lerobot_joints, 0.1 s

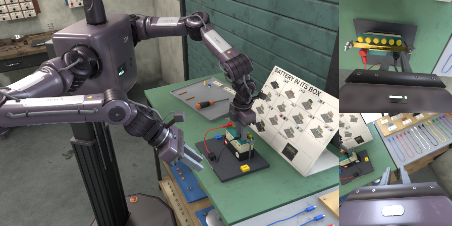R joints 43 98 -48 130 -40 -12 -75, 495 -316 266, 68 19 -71, 27 -96 0, 26. L joints 96 1 -115 57 -72 18 6, 577 18 138, 0 0 -100, 62 -78 0, 29. Torso joints 837. Base. Camera 660 -906 814, -32 79 -52, 94 32 -8
{"right_j1.pos": 42.7, "right_j2.pos": 98.1, "right_j3.pos": -47.5, "right_j4.pos": 130.2, "right_j5.pos": -39.7, "right_j6.pos": -11.9, "right_j7.pos": -75.4, "right_grip.pos": 23, "left_j1.pos": 95.6, "left_j2.pos": 1.1, "left_j3.pos": -114.7, "left_j4.pos": 57.1, "left_j5.pos": -71.8, "left_j6.pos": 17.9, "left_j7.pos": 6.1, "left_grip.pos": 26, "t1.pos": 837.0, "forward.pos": 0.0, "left.pos": 0.0, "turn_left.pos": 0.0}

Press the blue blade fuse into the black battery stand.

{"right_j1.pos": 42.7, "right_j2.pos": 98.1, "right_j3.pos": -47.5, "right_j4.pos": 130.2, "right_j5.pos": -39.7, "right_j6.pos": -11.9, "right_j7.pos": -75.5, "right_grip.pos": 23, "left_j1.pos": 95.7, "left_j2.pos": 1.1, "left_j3.pos": -114.7, "left_j4.pos": 57.0, "left_j5.pos": -71.9, "left_j6.pos": 18.0, "left_j7.pos": 6.0, "left_grip.pos": 26, "t1.pos": 837.1, "forward.pos": 0.0, "left.pos": 0.0, "turn_left.pos": 0.0}
